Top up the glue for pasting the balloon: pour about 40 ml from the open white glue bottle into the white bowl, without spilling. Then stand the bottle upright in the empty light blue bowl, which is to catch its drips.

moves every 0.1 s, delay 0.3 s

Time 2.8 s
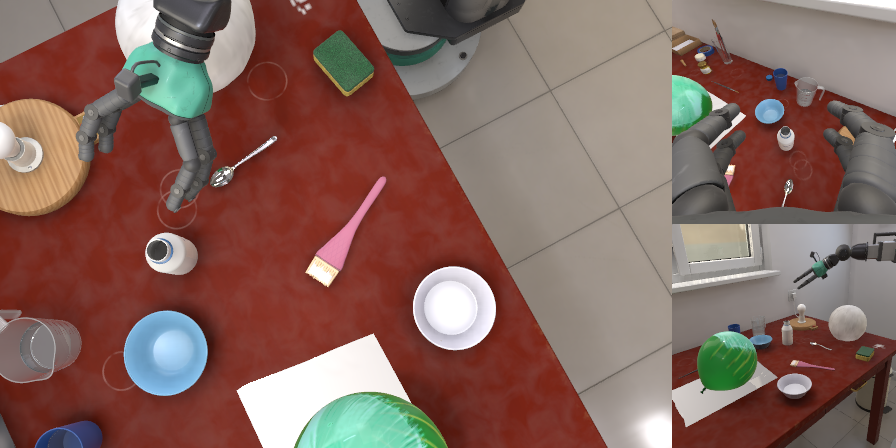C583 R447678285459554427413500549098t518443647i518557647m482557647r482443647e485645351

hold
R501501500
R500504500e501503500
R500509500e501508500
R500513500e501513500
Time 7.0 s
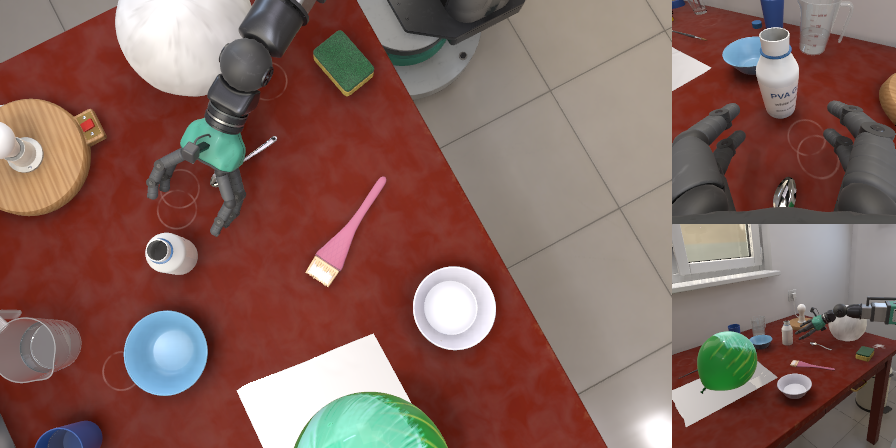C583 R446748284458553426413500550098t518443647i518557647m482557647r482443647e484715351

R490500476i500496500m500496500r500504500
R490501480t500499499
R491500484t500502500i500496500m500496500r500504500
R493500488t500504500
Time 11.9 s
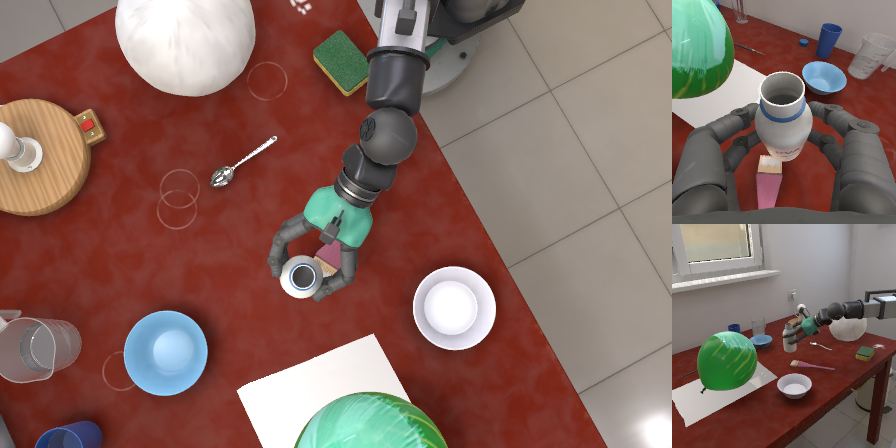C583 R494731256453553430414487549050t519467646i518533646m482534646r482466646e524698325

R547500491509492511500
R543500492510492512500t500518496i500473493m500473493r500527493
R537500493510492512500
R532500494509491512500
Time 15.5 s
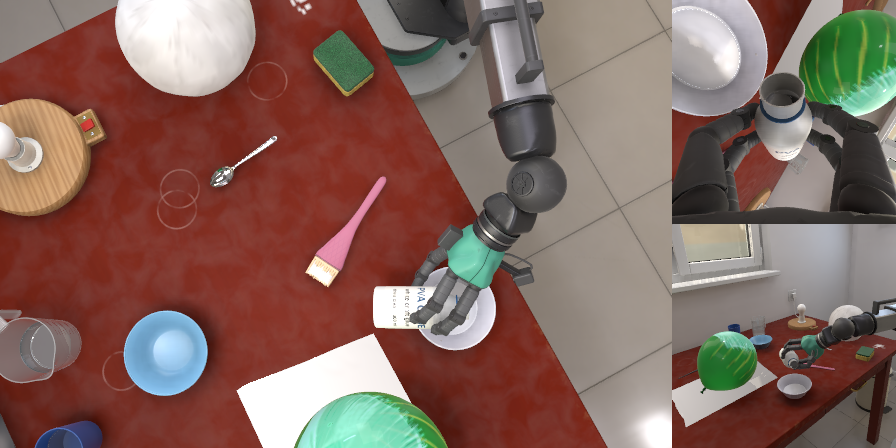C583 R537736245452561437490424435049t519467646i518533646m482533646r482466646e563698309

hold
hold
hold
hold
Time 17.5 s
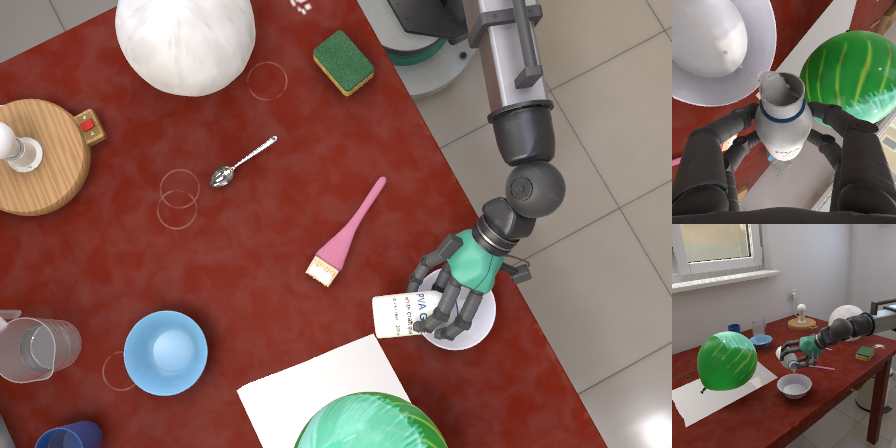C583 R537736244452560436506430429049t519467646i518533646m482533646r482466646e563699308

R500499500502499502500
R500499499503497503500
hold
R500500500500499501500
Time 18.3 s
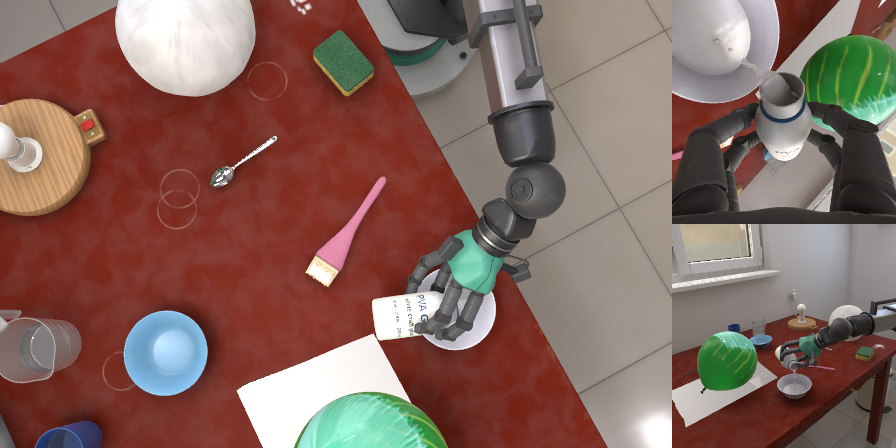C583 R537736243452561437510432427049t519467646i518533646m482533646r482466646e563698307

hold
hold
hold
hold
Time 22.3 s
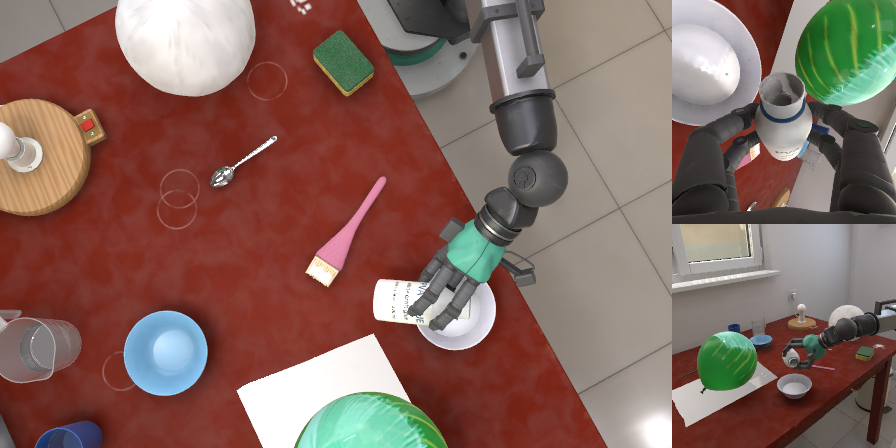C583 R538735247451559436471420448049t519467646i518533646m482533646r482466646e564699311

R503497502493507493500
R502498501495505495500
hold
R500499500499501499500
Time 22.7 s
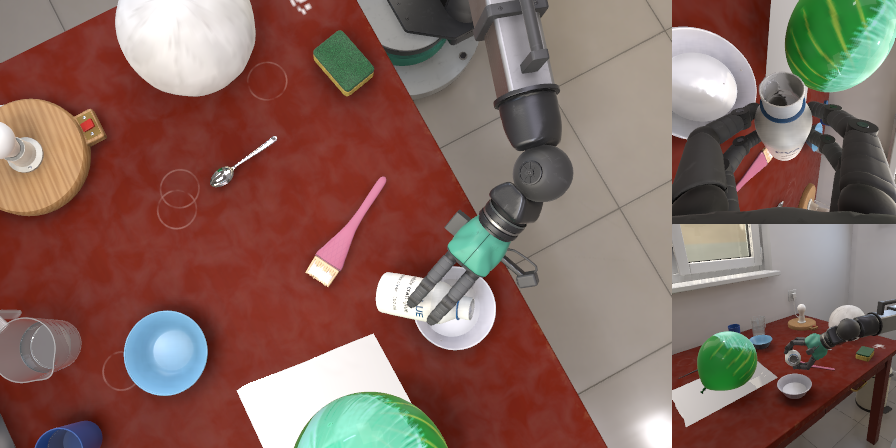C583 R539734248450557435453419464049t519467646i518533646m482533646r482466646e565699313

hold
hold
hold
hold
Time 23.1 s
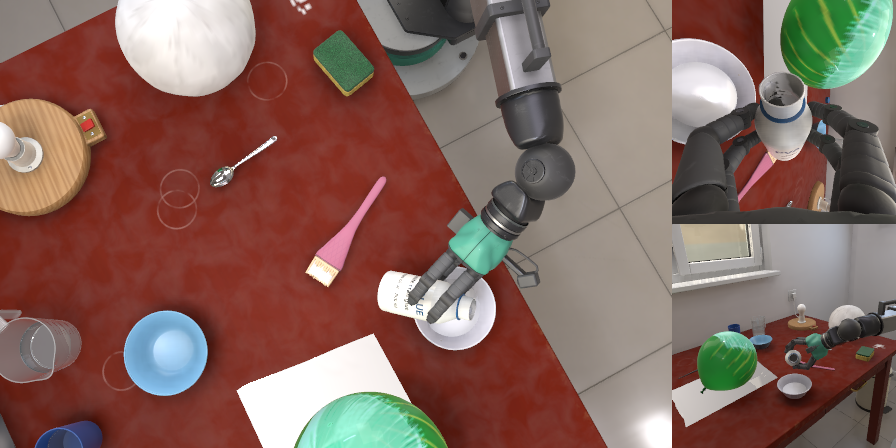C583 R539734248450557434449420469049t519467646i518533646m482533646r482466646e566699313

hold
hold
hold
hold
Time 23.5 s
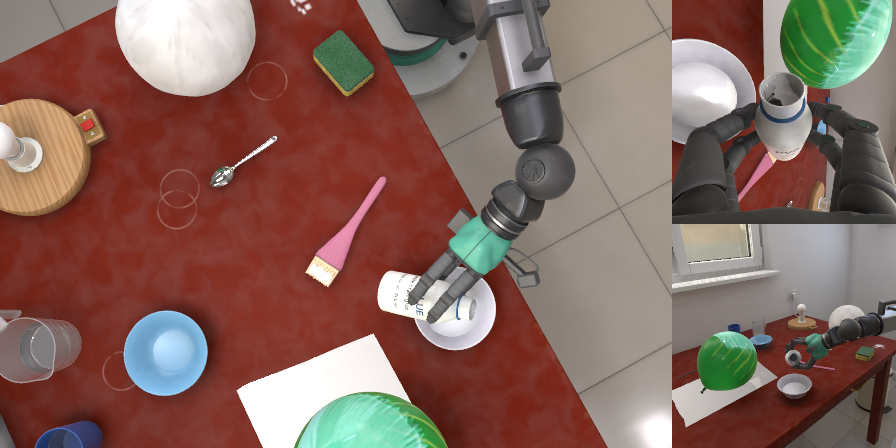C583 R539734248450557434449420469049t519467646i518533646m482533646r482466646e566699313

hold
hold
R500501500503498502500
R499501499505495504500
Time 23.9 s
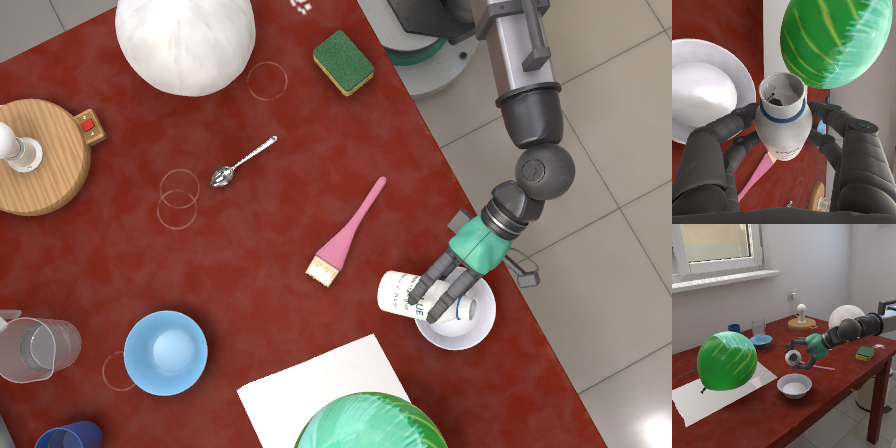C583 R539734248450557434449420469049t519467646i518533646m482533646r482466646e566699313

R498502498507493507500
R497502498509491509500
R497503498510490510500
R497502497509490510500
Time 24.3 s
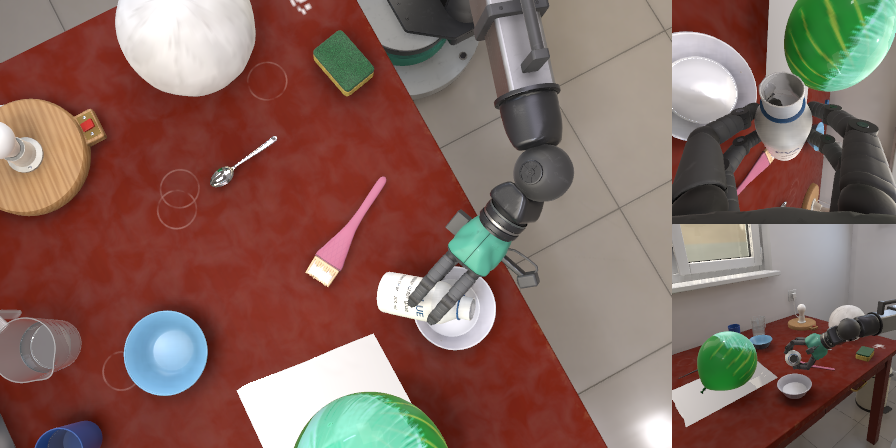C583 R539734248451558435454419463049t519467646i518533646m482533646r482466646e565699313

R498502497509490510500
R498502496509490510500
R499502496509490510500
R499501496509490511500
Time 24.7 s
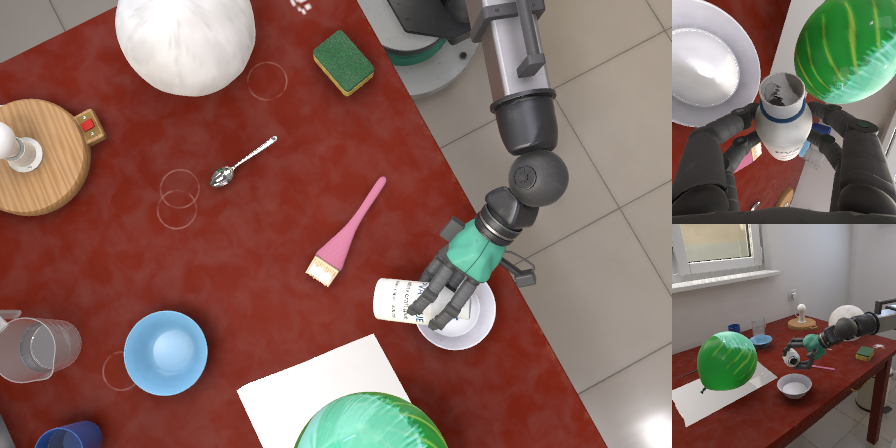C583 R538735247452560436473420446049t519467646i518533646m482533646r482466646e564698311

R499500496508490511500
R500500495508490510500
R500500496507491509500
R500500497505493508500
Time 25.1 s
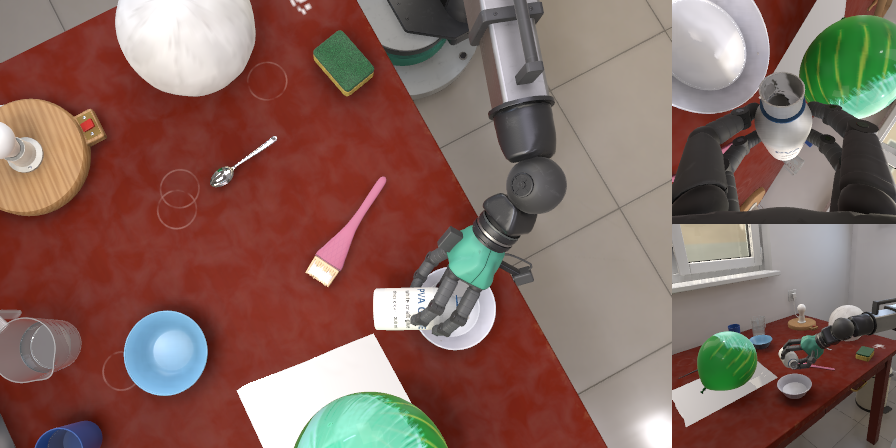C583 R537736245452561437495426433049t519467646i518533646m482533646r482466646e563698309

R500500498504495506500
R501500498503496504500
hold
hold
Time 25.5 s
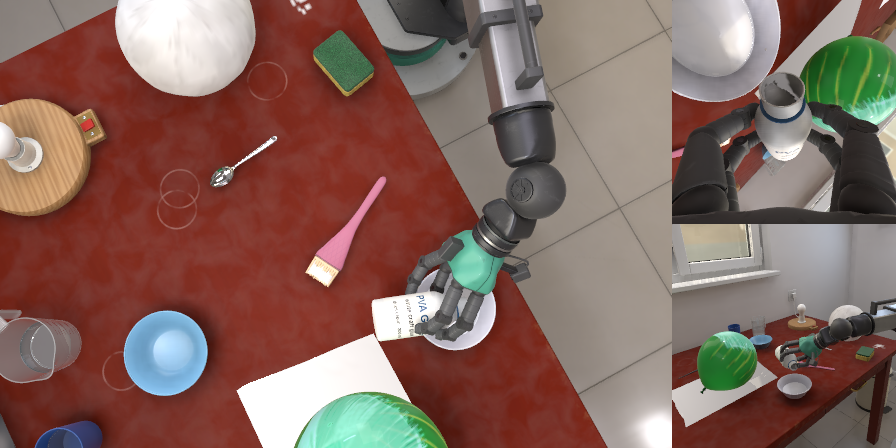C583 R537736243452560436513433427049t519467646i518533646m482533646r482466646e563699307

hold
hold
R500500502497504496500
R499500504493509491500
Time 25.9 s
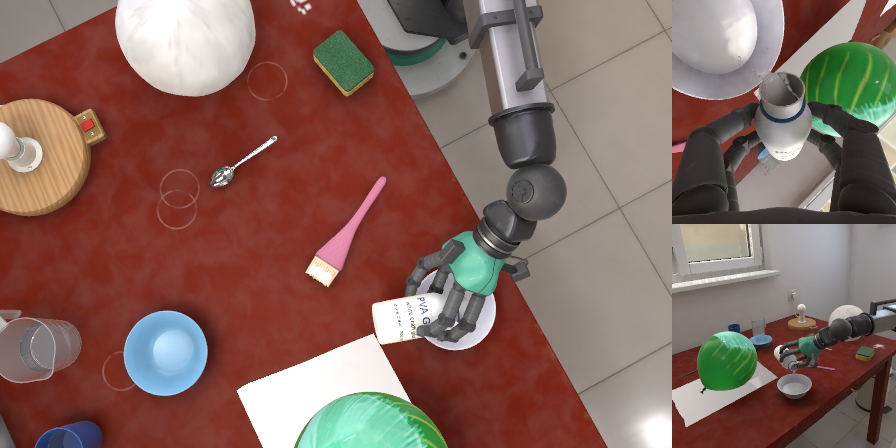C583 R538736243452560436517435426049t519467646i518533646m482533646r482466646e563699307

R500499505492511489500
R500499505492510489500
R501499505491510490500
R501499505491510490500
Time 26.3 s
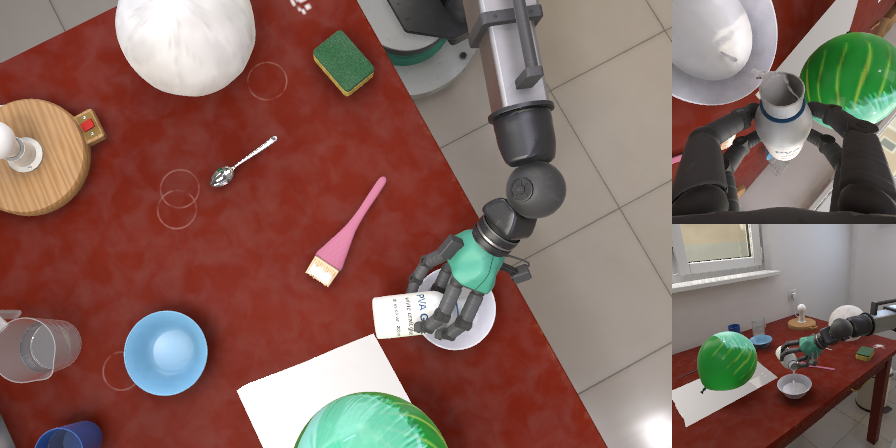C583 R537736244452560436508431428049t519467646i518533646m482533646r482466646e563699307

R501499504491510490500
R501498504491510490500
R502498504491510490500
R503497504491510490500
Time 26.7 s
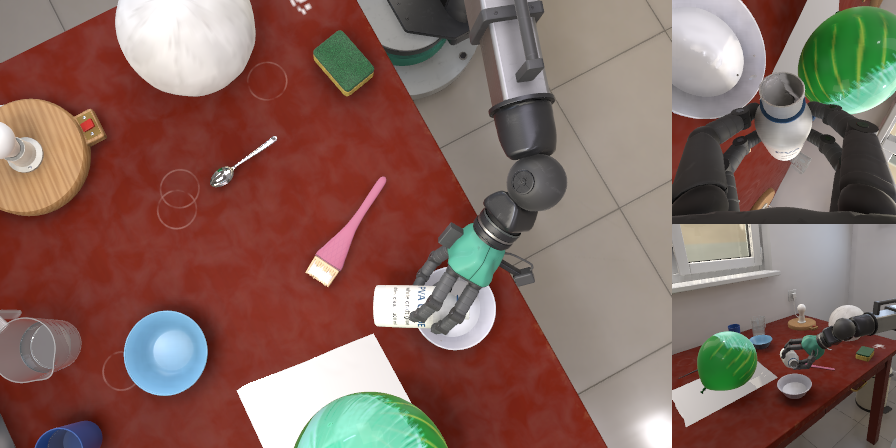C583 R538736246452560436482422440049t519467646i518533646m482533646r482466646e563699310

R503497503491510491500
R503497503491509491500
R503497502492507492500
R502497501494505495500
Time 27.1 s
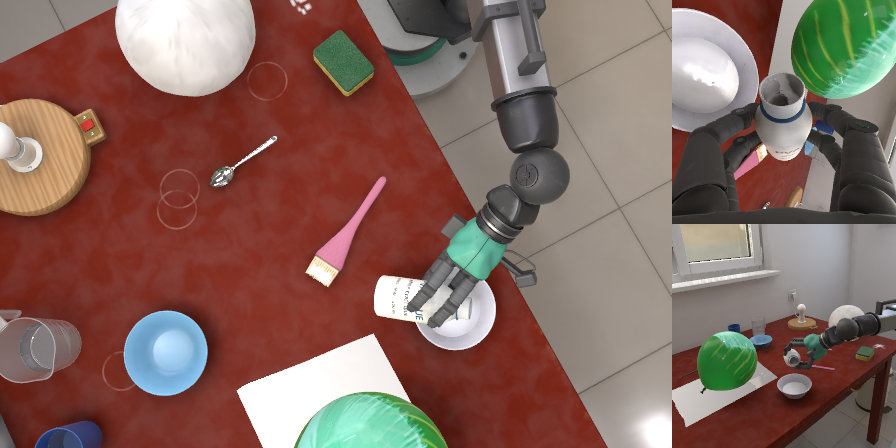C583 R539735247451558435462419456049t519467646i518533646m482533646r482466646e564699312

R501498500497503498500
hold
hold
hold
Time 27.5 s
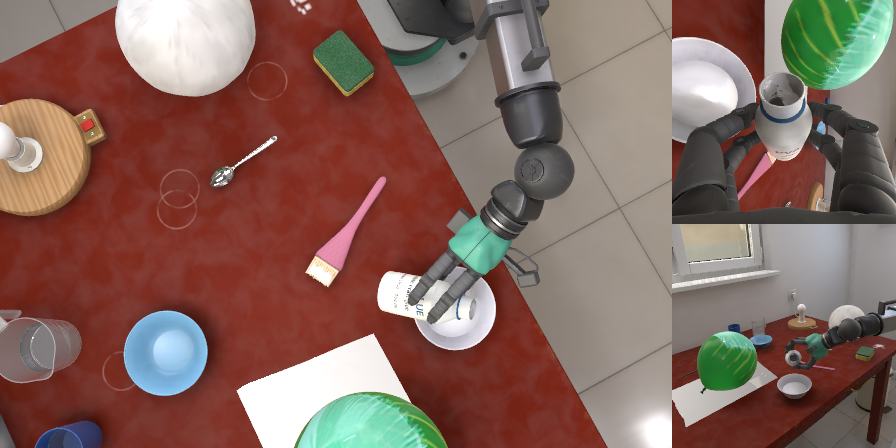C583 R539734248450557434450419469049t519467646i518533646m482533646r482466646e565699313

hold
hold
hold
hold
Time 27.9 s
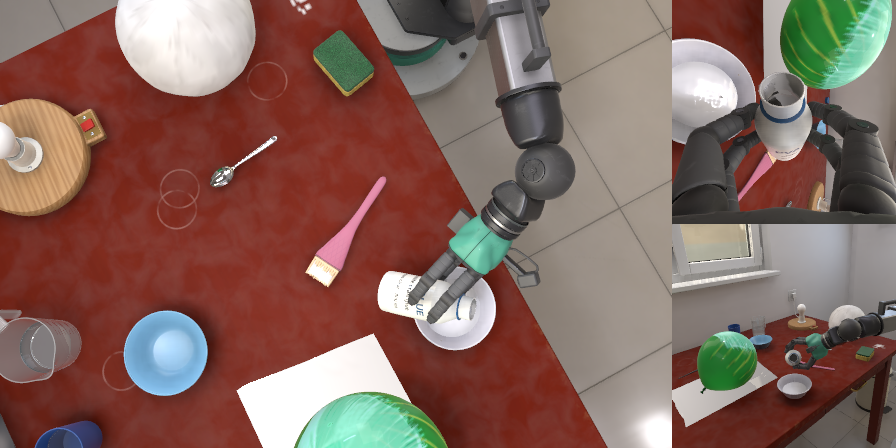C583 R539734248450556434450419469049t519467646i518533646m482533646r482466646e566699313

hold
hold
hold
hold
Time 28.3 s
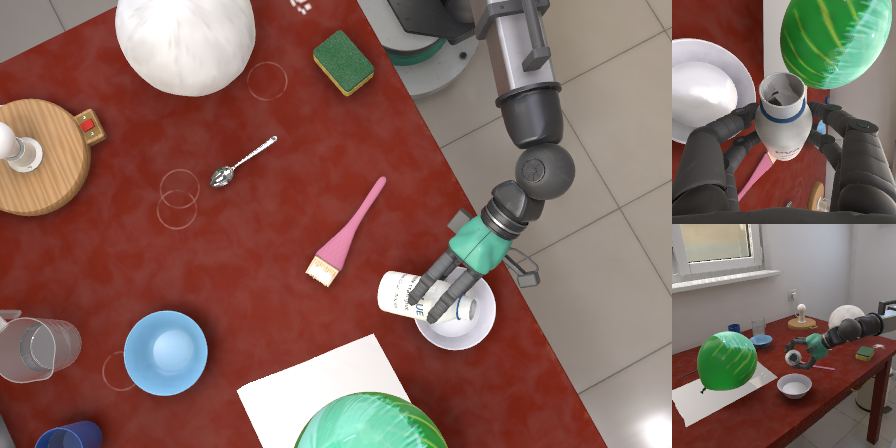C583 R539734248450556434450419469049t519467646i518533646m482533646r482466646e566699313

R500500500498502497500
R500500500496505494500
R500499501493508492500
R501498501491509490500
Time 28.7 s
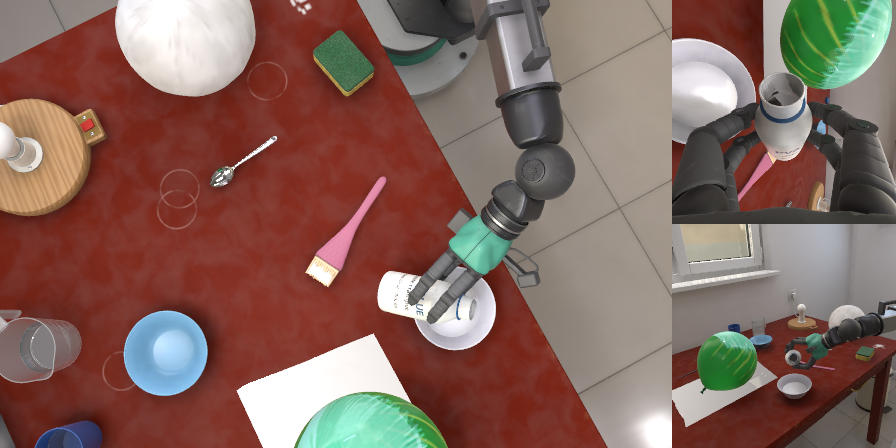C583 R539734248450557434449420469049t519467646i518533646m482533646r482466646e566699313

R500497500490510489500
R500497500490510489500
R500496500489510489500
R499496500489510489500
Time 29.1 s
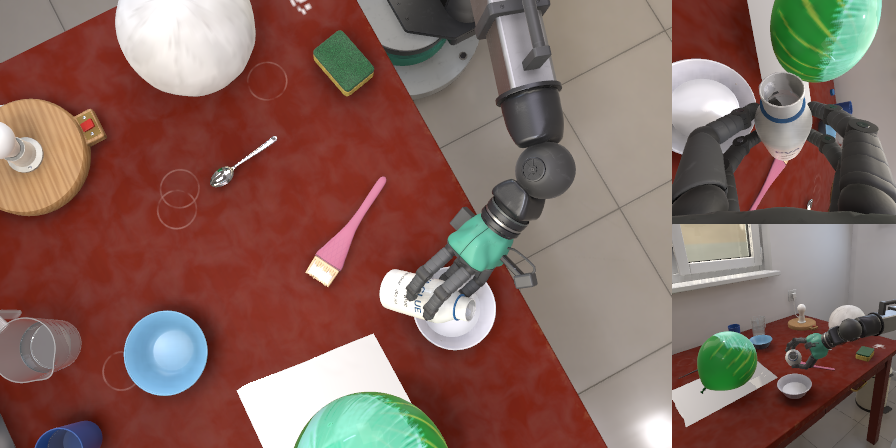C583 R540733248450556434436425485049t519467646i518533646m482533646r482466646e566699313

R497496500489510489500
R493497499489510489500
R488497498490509489500
R483498497490509488500
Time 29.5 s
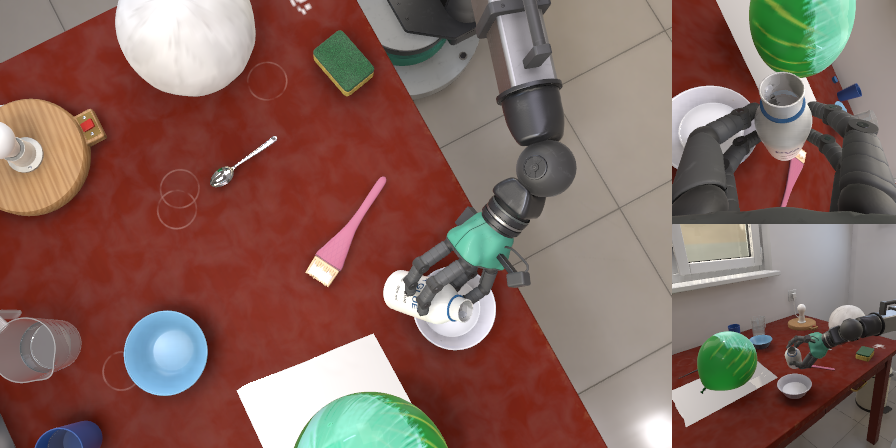C583 R539732248449554433423437508049t519467646i518533646m482533646r482466646e566699314

R476498496490508487500
R469499495490508487500
R463500494490508487500
R458500493490508487500
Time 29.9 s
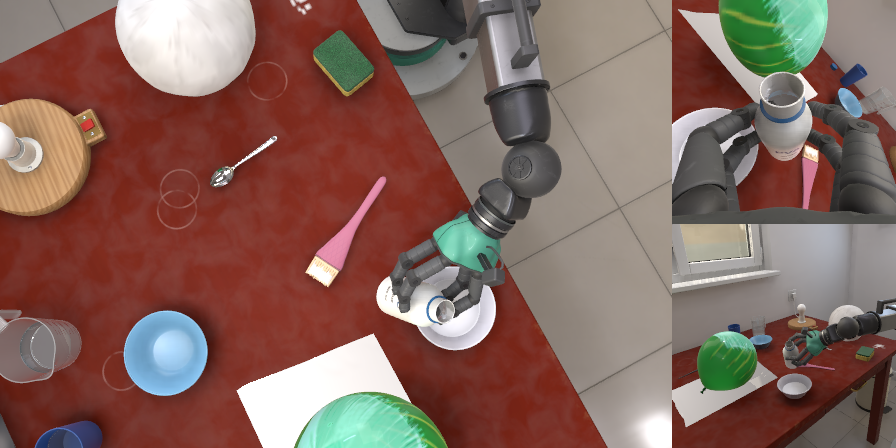C583 R533731247449552431415455528049t519467646i518533646m482533646r482466646e562699314

R452500492491507488500
R449499491493505489500
R448499490494504491500
R448499491494503493500
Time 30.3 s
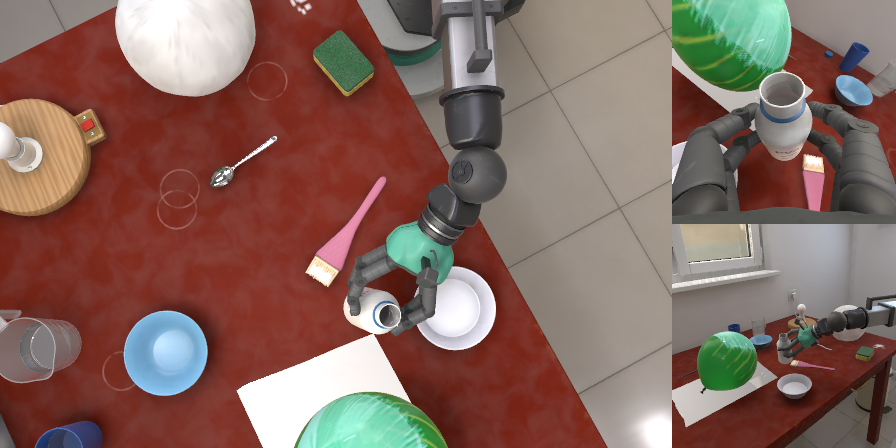C583 R516731244452552430413478543049t519468646i518533646m482533646r482466646e547699312

R448500491495502494500
R448500491497501495500
R448499491498500496500
R448499491499499498500
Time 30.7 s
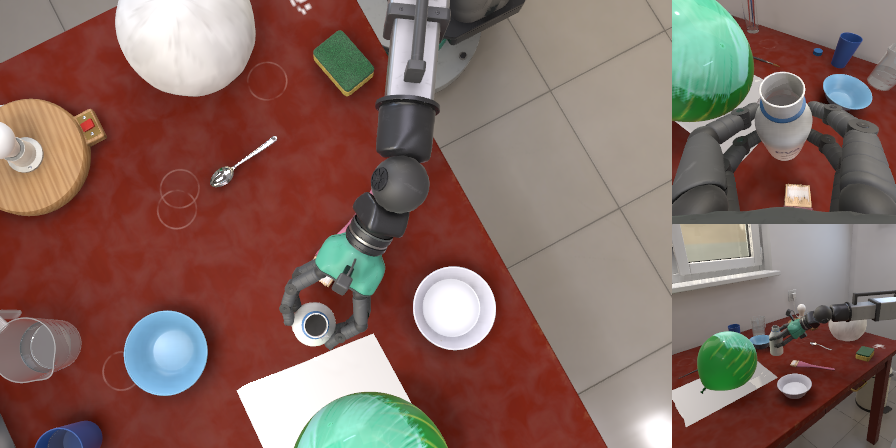C583 R493731239455552427413494549049t519468646i518533646m482533646r482466646e526699309

R448499491500498499500
R448499491500498500500
R448499491500497500500
R449500491500497500500
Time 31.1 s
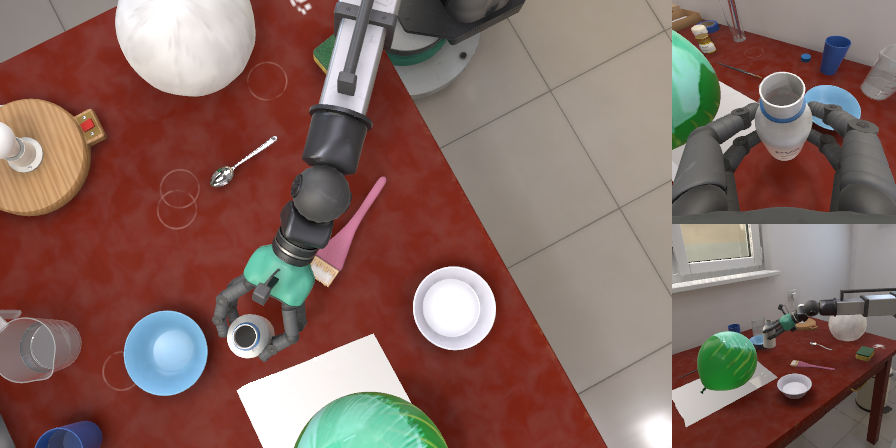C583 R470731235458552425413500549049t519468646i518533646m482533646r482466646e505699305

R455500492499498500500
R463500494500498501500
R473500495
R481499497500499500500
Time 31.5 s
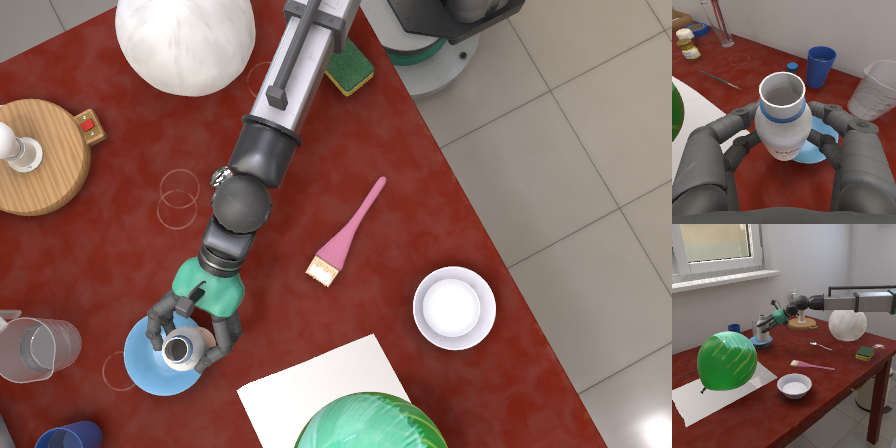C583 R448731230462552424411500545049t519468646i518533646m482533646r482466646e483698301

R491499499
R497499500
hold
hold
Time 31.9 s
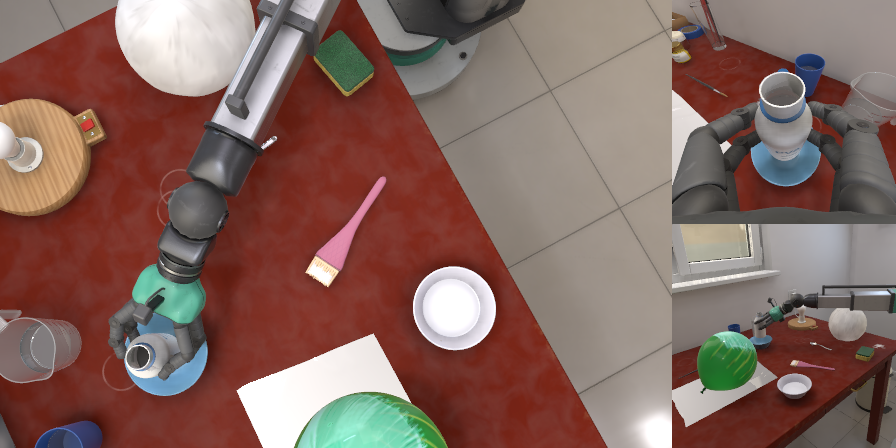C583 R437731228463552423410500543049t519468646i518533646m482533646r482466646e470699299

hold
hold
hold
hold
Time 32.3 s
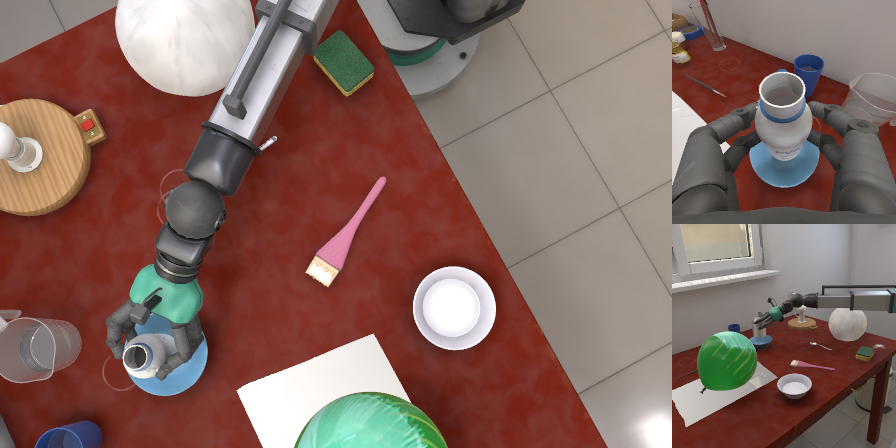C583 R436731228463552423410500543049t519468646i518533646m482533646r482466646e470699299

hold
R500502500
R500509500e500509500
R500518500e500517500
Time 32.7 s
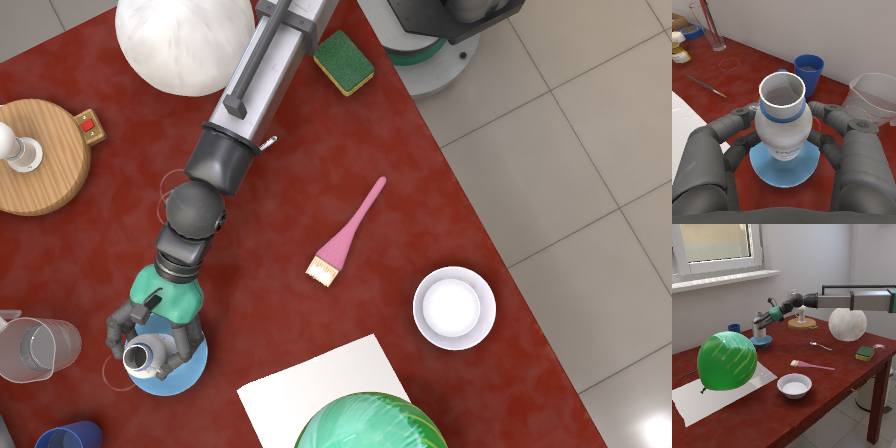C583 R437731228463552423410500543049t519468646i518533646m482533646r482466646e470699299

R500525500e500522499
R500526500e500523499
R500523500e500522500
R500517501e501519501
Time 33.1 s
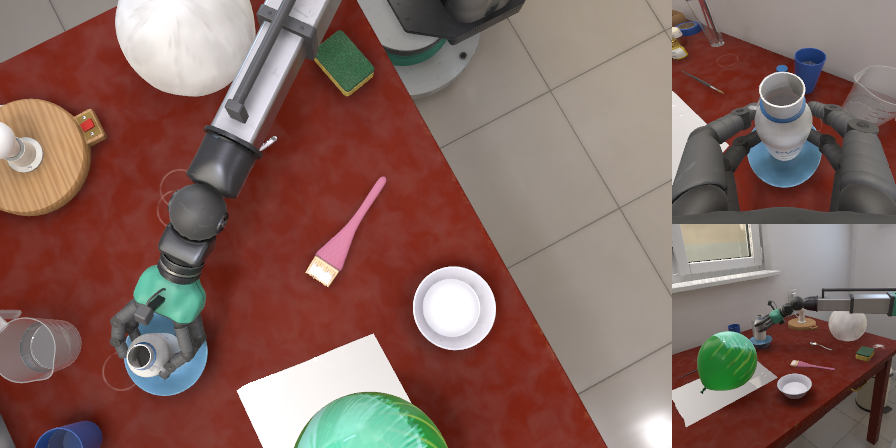C583 R437736228463552423410500543049t519468646i518533646m482533646r482466646e470703298

R500508501e501510501
hold
R500499500
hold
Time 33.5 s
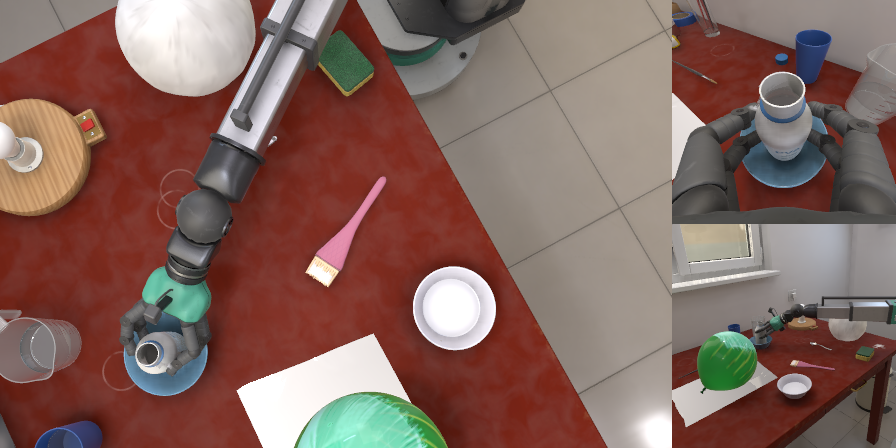C583 R437745228463552423410500543049t519468646i518533646m482533646r482466646e470712298

hold
R500502499501500499500
R500504498
R500504498502500499500
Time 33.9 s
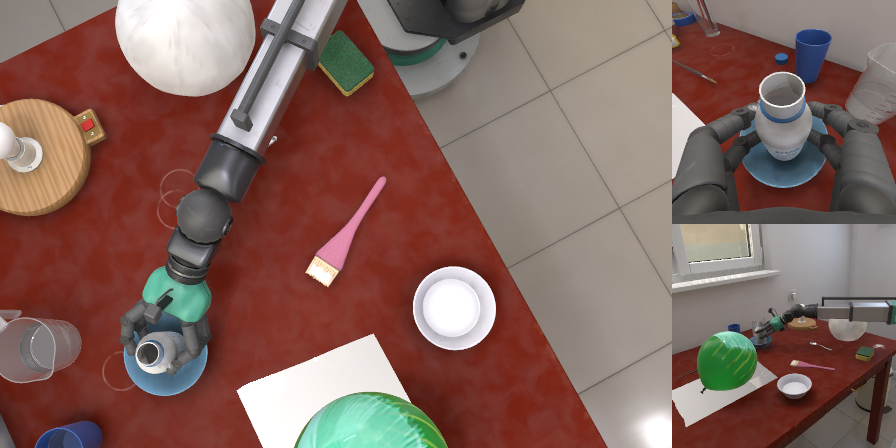C583 R436745228463552423410500543049t519468646i518533646m482533646r482466646e470713298

R500503499502500499500
R500502499
R500502500501500500500
hold
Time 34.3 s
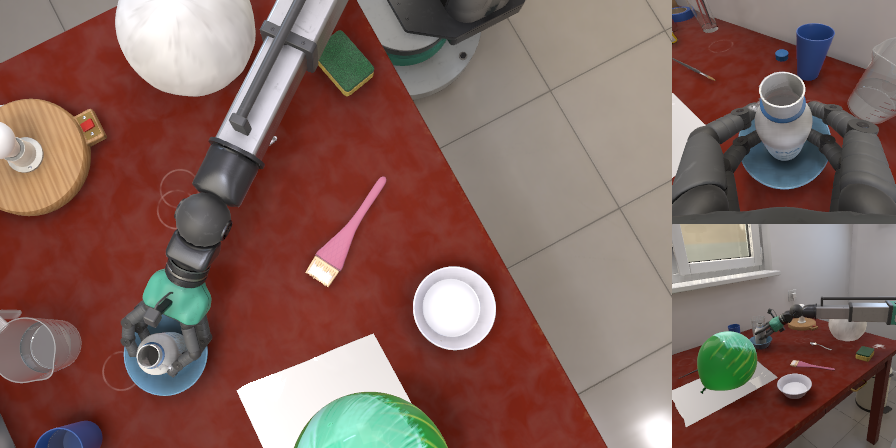C583 R436746228464554424410500543049t519468646i518533646m482533646r482466646e469713297

hold
Rt500513497i500480495m500481495r500520496
Rt500504499i500494499m500494499r500506499
Rt500499500i500501500m500501500r500499500
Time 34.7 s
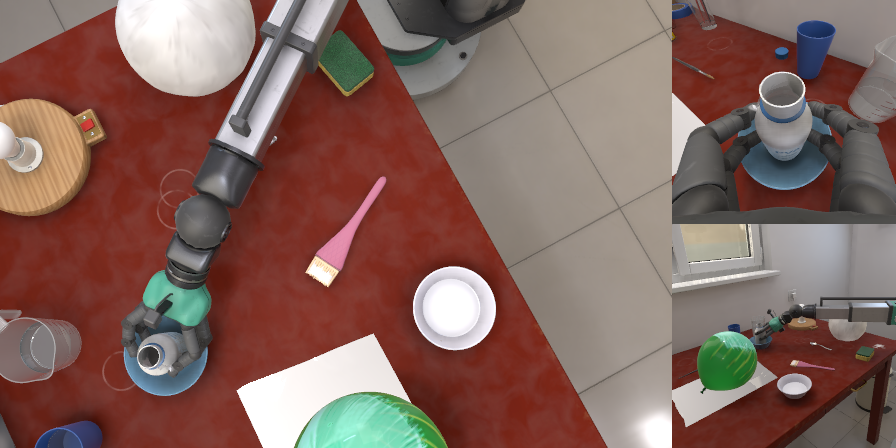C583 R436747228464555425410500543049t519468646i518533646m482533646r482466646e469713297

Rt500498500i500502500m500502500r500498500
Rt500497500i500503500m500503500r500497500
Rt500496500i500504500m500504500r500496500
Rt500488500i500511500m500510500r500489500
